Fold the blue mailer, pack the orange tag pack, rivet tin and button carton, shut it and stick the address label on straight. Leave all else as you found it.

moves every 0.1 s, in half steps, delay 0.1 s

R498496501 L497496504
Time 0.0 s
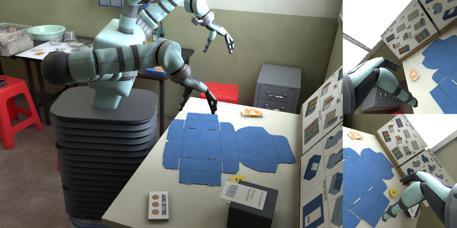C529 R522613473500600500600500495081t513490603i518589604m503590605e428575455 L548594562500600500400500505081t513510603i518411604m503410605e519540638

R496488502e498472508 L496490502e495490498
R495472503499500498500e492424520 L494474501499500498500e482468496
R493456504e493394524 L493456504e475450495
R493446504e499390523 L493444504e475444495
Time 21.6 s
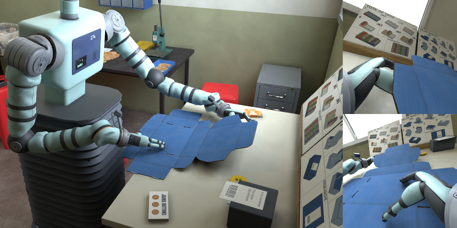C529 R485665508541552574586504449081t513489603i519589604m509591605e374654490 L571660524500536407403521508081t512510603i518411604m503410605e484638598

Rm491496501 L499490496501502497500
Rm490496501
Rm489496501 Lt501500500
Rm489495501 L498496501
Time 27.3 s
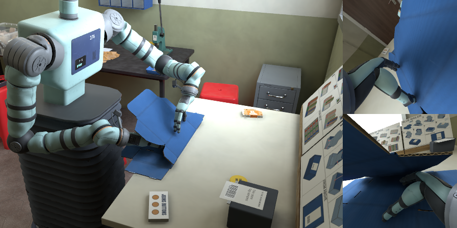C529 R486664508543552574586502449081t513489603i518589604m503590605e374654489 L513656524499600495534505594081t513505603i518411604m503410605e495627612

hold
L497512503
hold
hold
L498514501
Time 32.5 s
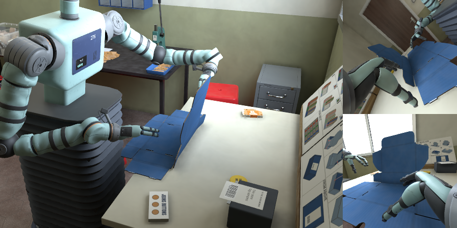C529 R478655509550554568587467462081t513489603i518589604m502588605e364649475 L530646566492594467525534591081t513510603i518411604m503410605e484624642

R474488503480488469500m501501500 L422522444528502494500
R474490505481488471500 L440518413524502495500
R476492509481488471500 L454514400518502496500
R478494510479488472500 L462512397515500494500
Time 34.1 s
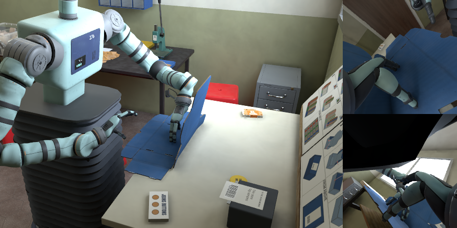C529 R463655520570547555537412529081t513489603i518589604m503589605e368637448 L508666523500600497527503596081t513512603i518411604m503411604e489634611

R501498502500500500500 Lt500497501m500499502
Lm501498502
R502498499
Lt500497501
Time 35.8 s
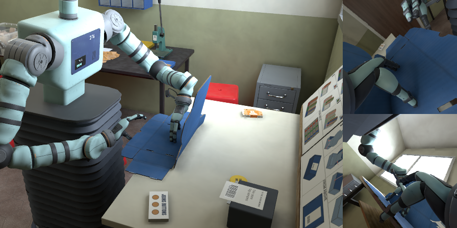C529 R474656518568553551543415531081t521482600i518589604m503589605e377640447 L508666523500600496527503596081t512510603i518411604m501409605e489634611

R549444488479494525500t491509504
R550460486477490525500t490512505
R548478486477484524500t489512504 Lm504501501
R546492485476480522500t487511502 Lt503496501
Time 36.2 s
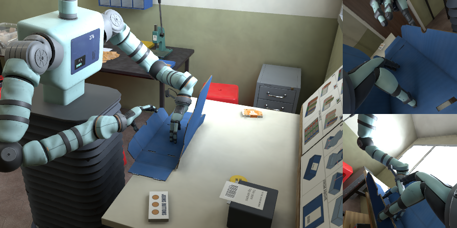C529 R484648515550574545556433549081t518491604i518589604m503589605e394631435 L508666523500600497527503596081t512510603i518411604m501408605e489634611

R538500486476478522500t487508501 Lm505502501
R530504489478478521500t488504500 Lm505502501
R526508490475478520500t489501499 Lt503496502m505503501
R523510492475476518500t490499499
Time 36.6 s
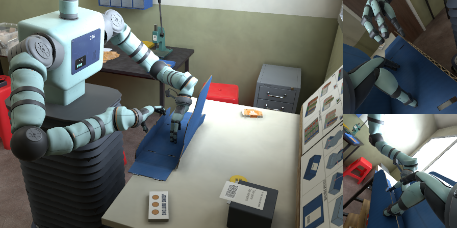C529 R489650513530588538555452568081t513496605i518589604m503589605e418610425 L509666523500600497526503596081t513511603i518411604m502408605e489634611

R519512493475474518500t491497498
R516514496475474518500t492496498 Lm505504502
R513518500476474515500t493496498
R511520496477474513500t494496498
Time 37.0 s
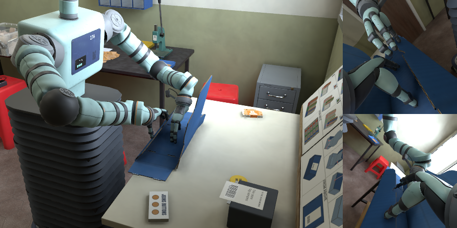C529 R491654513515595528547468583081t509493604i518589604m503589605e441581430 L509666523500600497526503596081t513511603i518411604m503408605e489634611

R511514490480480509500t496496498 Lt502495501m505505501
R510508486485488506500
Rt492496498 Lm504506501
R504506492t491495497 Lm503507502
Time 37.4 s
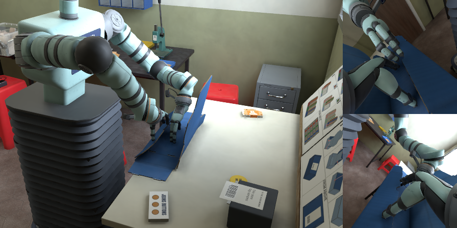C529 R493655512508598520540479589081t515492604i518589604m503589605e455561445 L508666523500600497527502596081t512511603i518411604m505408605e489634611

Rt490495497
Rt489495497 Lm502508502
R501504497499498498500t488495497 Lt503494501
R503506497t487495497 Lt503493501
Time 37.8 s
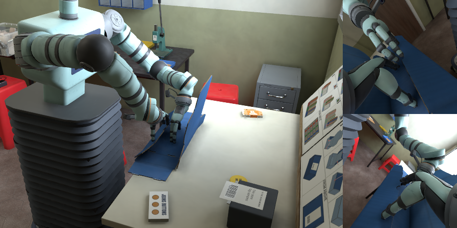C529 R493656512508598519540480589081t515490604i518589604m503589605e455561445 L508666523500600497527502596081t512511603i518411604m505408605e489634611

R503506497499496498500 Lm501509502
Rt487495496 Lt503494501
Rt486496496 Lt504495501m501511503
Lt504496501
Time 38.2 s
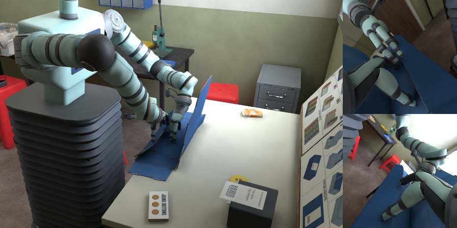C529 R493656512508598518540481590081t514488603i518589604m503589605e456561445 L508666523500600498527502596081t512510603i518411604m504407605e489633611

R502506495t486498497 Lm501512503
Lt504495501m501512502
Rt487498498 Lm501512502
Lm501513502
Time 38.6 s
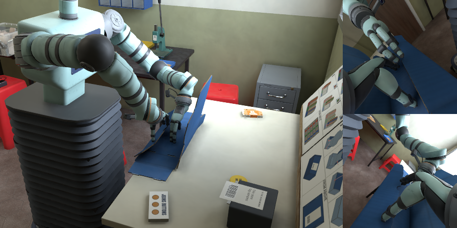C529 R493656512508598518540481590081t514488603i518589604m503589605e456561445 L508666523500600497527503596081t512511602i518411604m504408605e489634611

R502506495500496500500t489498498
Lm500514502
R503508497t489498498
hold
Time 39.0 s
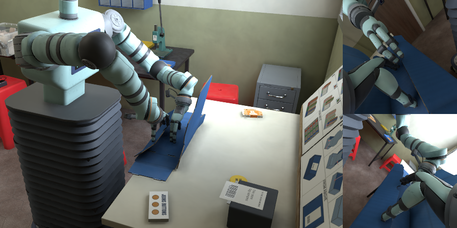C529 R493656512507598517540482590081t514488603i518589604m503589605e457560447 L508666523500600497528503596081t512511602i518411604m504408605e489634611

Rt488499498 Lt505494501m500514502
R502508495 Lm501515502
Rt487500498
hold
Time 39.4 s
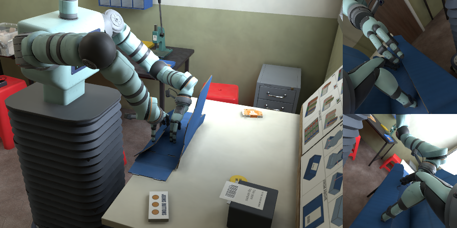C529 R493656511507598517540482590081t514488603i518589604m503589605e457560447 L508666523500600497528503596081t512511602i518411604m504408605e489634611

Lm501516502
R502508495501496497500t487500498
Rt488500498
R505508496t488500498 Lm500517502
hold
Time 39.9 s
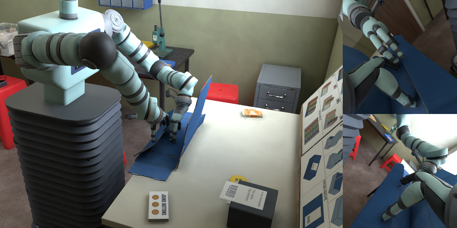C529 R493656511507598516540482590081t515488603i518589604m503589605e457560447 L508666523500600497528503596081t512512602i518411604m503409605e489634611

R502508495t488501499
R502508495502496499500t490501499 Lt506494502m501518502
hold
R505510496t491500499
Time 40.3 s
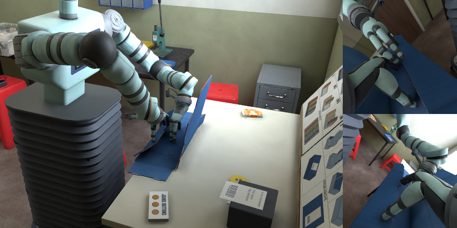C529 R493656511506599516539483590081t515489603i518589604m503589605e457559448 L508666523500600497528503596081t512512602i518411604m503409605e489634611

Rt493500499 Lm501518501
Rt494500499
Rt493501499
R500510496501496497500t494501499
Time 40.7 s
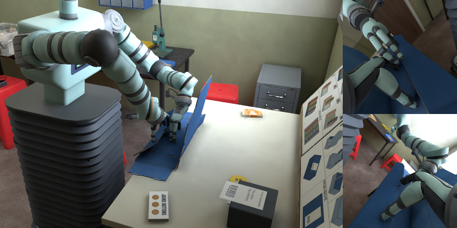C529 R493657511506599516539483590081t517488603i518589604m503589605e458559449 L508666522500600497528503596081t512512602i518411604m504411605e489634611

Rt495501500 Lm500516502
R501510497t493501500 Lt506494501m500515502
hold
Lm500515503
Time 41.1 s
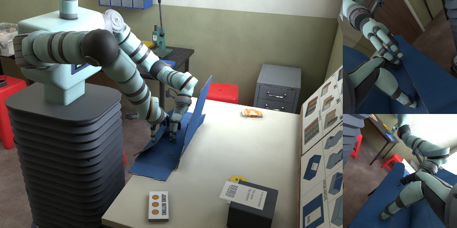C529 R494657511506599515539484591081t517489603i518589604m503589605e458559449 L508666523500600497528503596081t512512602i518411604m504411605e489634611

hold
R502510495504498499500
Rt493502500
Rt493502500
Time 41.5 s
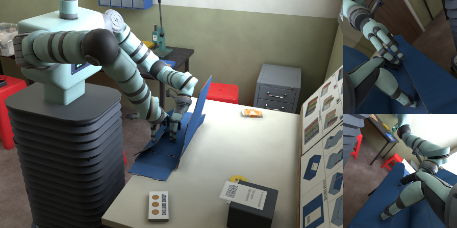C529 R494657511506599514539484591081t518489603i518589604m503589605e458558449 L508666523500600496528503596081t512511602i518411604m503411605e489634611

Rt493503500 Lt507495501m500515502
Rt494503500
R499508498506498498500t493509502i500498501m500498500
R491496499513502495500t494514502i500493501m500492500 Lm500514502
R479482501520504491500t495518502i500489501m500488500
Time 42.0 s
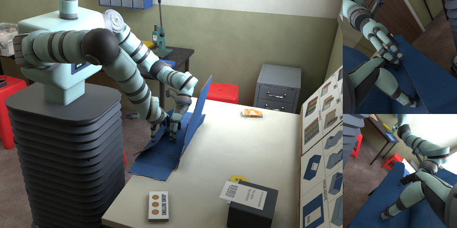C529 R493656511506599515539483591081t517489603i518588605m503588605e456560446 L508666523500600496528504596081t513511602i518411604m504411605e489634611

R471474502527508488500t497517501i500488500m500488500 Lm500514502
R467470504531510486500t498506500i500489500m500489500
R463474505531514484500t499505500i500496500m500495500 Lm500513502
R461480504530516483500m500500499
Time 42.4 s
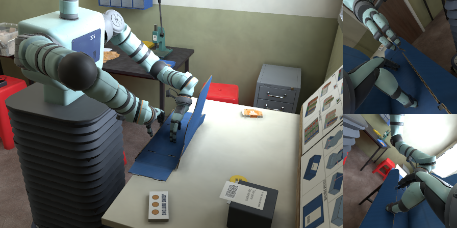C529 R488650512517593533543463583056t514505604i518573605m503573605e437579427 L508666523500600496528504596081t513512602i518411604m504411605e489634611

R463486497526514484500t499509500i500497500m500499500 Lm499513502
R465492498520514486500t500515499i500492500m500497500 Lt505494501m499512502
R467496497517514489500t501520497i500487499m500493500
R468500493517512494500t499494500i500501500m500499500
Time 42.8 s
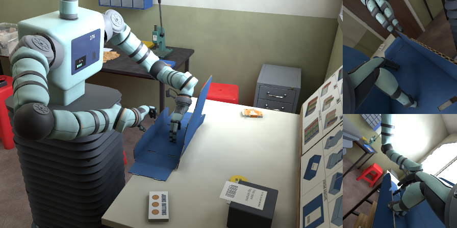C529 R479648511531583546547444569035t514520604i518565605m503570605e412603421 L508666523500600496528503596081t513511602i518411604m504411605e489634611

R471500490518512498500t499488501i500506500
R473498484518514504500 Lm499511502
R473498478520516514500
R471498474522518520500e462480490
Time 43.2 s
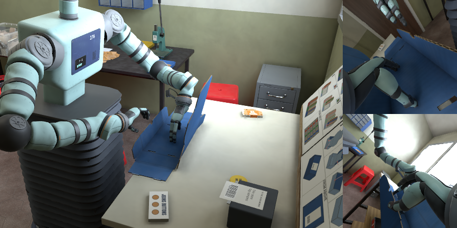C529 R474647508534578553554438557049t513509605i518570605m503571605e402602419 L508666523500600496528503596081t513511602i518411604m504411605e489634611

R471498472525518521500t500499500e464476490
R471498472525518521500
R471498472524516523500 Lm500510502
R470498471524518523500
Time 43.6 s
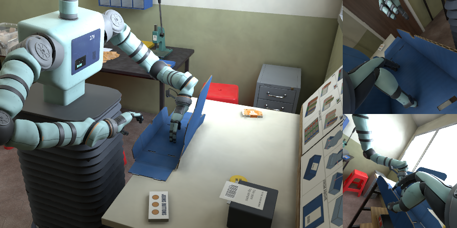C529 R467647502530572562570439537050t512508605i518571605m503571605e395596417 L508666523500600496528503596081t513511602i518411604m503411605e489634611

R472498470523518521500
R473498472523518521500 Lt504494501
R473502474524518523500 Lm499509502
R476504475525518523500
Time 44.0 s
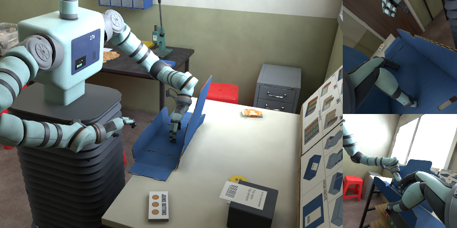C529 R459647495527564571585450513050t512508605i518571605m503571605e388590416 L508666523500600496528503596081t513511602i518411604m504411605e489634611

R480508475525518521500
R481512477523516521500
R484514480523516521500 Lt504495501m499509502
R487516483524518523500
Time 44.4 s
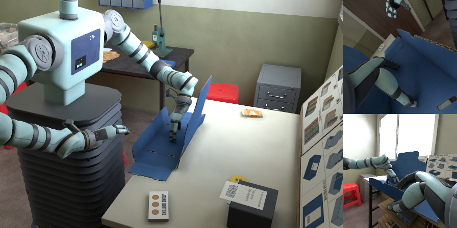C529 R455649490527556578592462495050t512508605i518571605m503571605e385588417 L508666523500600497528503596081t513511602i518411604m504411605e489634611

R492520484524518523500
R493524486523518521500 Lm499508502
R495526487523518521500
R496526489523518521500
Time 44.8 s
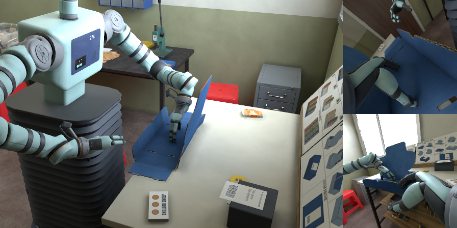C529 R453654486530544584595483474050t512508605i518571605m503571605e383590417 L508666523500600496528503596081t513511602i518411604m503411605e489634611

R496524489521516522500
R497520491518514519500 Lm499507502
R498512494510510511500
hold
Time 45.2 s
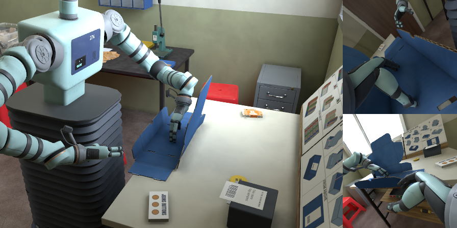C529 R453659484534537586593500463050t512508605i518571605m503571605e383592417 L508666523500600496528503596081t513511602i518411604m503411605e489634611

hold
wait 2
Lt503494501m499506501
R501498504
hold
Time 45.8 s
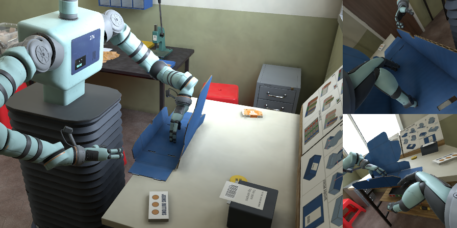C529 R452659484534537586593500463050t512508605i518571605m503571605e383592417 L508666523500600497528503596081t513511602i518411604m503411605e489634611

R501498502 Lm499506502
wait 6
Lt504495501
hold
Lm499506503
hold
hold
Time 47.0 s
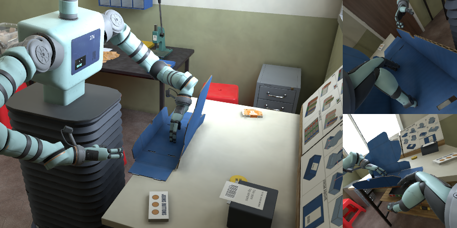C529 R452659485534537586593500463050t512508605i518571605m503571605e383592417 L508666523500600497528503596081t513511602i518411604m503411605e489634611

hold
hold
hold
hold
Lm499505501
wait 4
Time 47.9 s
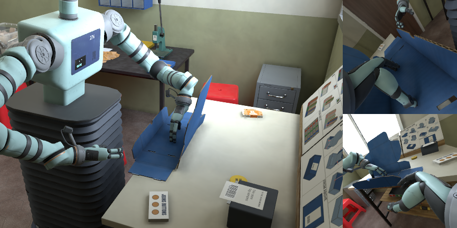C529 R452659485534537586593500463050t512508605i518571605m503571605e383592417 L508666523500600497528503596081t513511602i518411604m503411605e489634611

hold
hold
hold
hold
hold
hold
Lm499504502
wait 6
R514504520500498500500
R530510536500496500500e529534502
R547508534500494500500
R557504522
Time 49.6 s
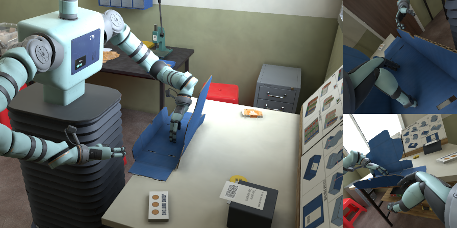C529 R458660490532537587594500466050t512508605i518571605m503571605e388598418 L508666523500600497528503596081t513511602i518411604m503410605e489634611

R561498503498498501500
R565490491
R566488499
R563492515
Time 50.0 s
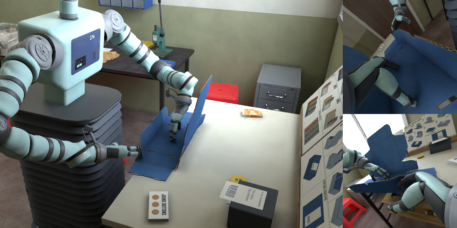C529 R471660490531537588594500467049t512508605i517570605m503570605e396602419 L508666523500600497528503596081t513511602i518411604m503410605e489634611

R554494536
R540496551
R519500553i501502500
R504502545
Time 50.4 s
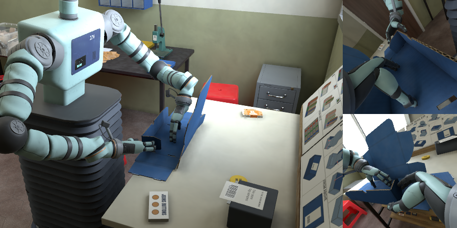C529 R481659499531537588594500467050t512508605i518571605m503571605e406607421 L508666523500600497528503596081t513511602i518411604m504410605e489634611

R498502529 Lm499504502
hold
hold
hold
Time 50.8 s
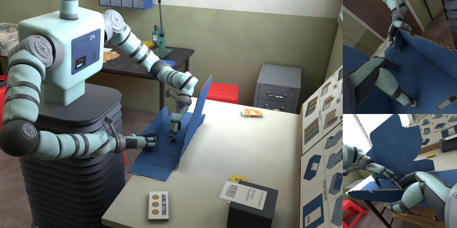C529 R481659504531537587594500467051t512508605i518572605m503571605e408609422 L508666523500600497528503596081t513510602i518411604m504410605e489634611

Ri499500500
Ri499499500
Rt500501500i499500500m500499500
R503498501t500506500m500493500
R503498503t500512500m500488500
R504498505t500511500m500491500
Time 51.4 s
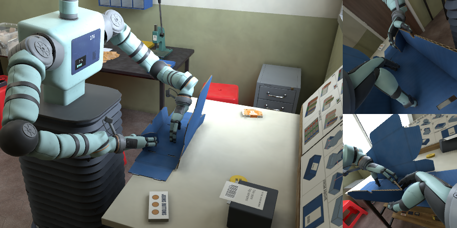C529 R481659504531537587594500467043t512513605i517572605m503565605e408609422 L508666523500600497528503596081t513510602i518411604m504410605e489634611

Rt500511500m500504500
R503500503t500503500i500499500m500499500
R503500503t501503499i500494500m500496499
R505498502m500493499 Lm498504501
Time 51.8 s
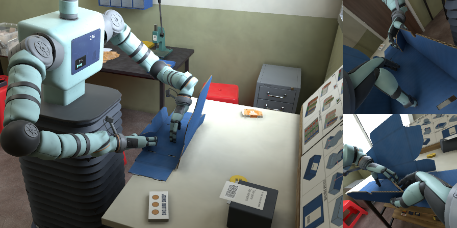C529 R482659505531537587594500467032t513521604i517568605m503562605e409609423 L508666523500600497528503596081t513510602i518411604m504410605e489634611

R505498502t501507498i500492500m500493499
R504498505t501509498i500494499
R504498505t501510497i500494499m500495499
R504498505t501510498i500495499m500495499
